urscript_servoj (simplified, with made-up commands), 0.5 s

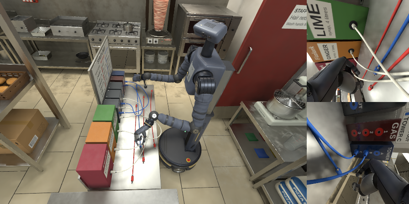R joints 11 13 -12 92 -28 -62 -8, 580 -343 72, 13 -72 -68, 98 18 0, 10, tips 15 29 124, 15 64 126, 7 43 74, -10 41 66, -22 39 59. L joints -6 12 -3 109 -39 -74 3, 438 406 72, -13 72 -68, -98 -18 0, 9, tips 15 -30 124, 15 -64 126, 7 -44 74, -10 -40 66, -22 -39 59. Torso joints 833. Base. Camera 366 924 1002, 1 -72 -70, -100 -7 6
right: servoj([0.1933, 0.2183, -0.2055, 1.6076, -0.4936, -1.0744, -0.1321])
right: rq_move(229)
right: set_thumb([0.015, 0.029, 0.124])
right: set_index([0.015, 0.064, 0.126])
right: set_middle([0.007, 0.043, 0.074])
right: set_ring([-0.010, 0.041, 0.066])
right: set_little([-0.022, 0.039, 0.059])
left: servoj([-0.1117, 0.2034, -0.0586, 1.9111, -0.6790, -1.2929, 0.0537])
left: rq_move(230)
left: set_thumb([0.015, -0.030, 0.124])
left: set_index([0.015, -0.064, 0.126])
left: set_middle([0.007, -0.044, 0.074])
left: set_ring([-0.010, -0.040, 0.066])
left: set_little([-0.022, -0.039, 0.059])
set_torso([0.833])
set_base([0.000, 0.000, 0.0000])

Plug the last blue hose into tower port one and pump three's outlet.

right: servoj([0.1860, 0.2041, -0.2136, 1.5727, -0.5237, -1.0444, -0.1014])
right: set_thumb([0.015, 0.030, 0.124])
right: set_index([0.015, 0.065, 0.126])
right: set_middle([0.007, 0.044, 0.074])
right: set_ring([-0.010, 0.040, 0.065])
right: set_little([-0.021, 0.039, 0.059])
left: servoj([-0.1240, 0.2105, -0.0479, 1.7985, -0.6962, -1.1922, 0.1321])
left: rq_move(224)
left: set_thumb([0.015, -0.028, 0.124])
left: set_index([0.015, -0.065, 0.125])
left: set_little([-0.021, -0.039, 0.060])
set_base([0.000, 0.000, 0.0002])
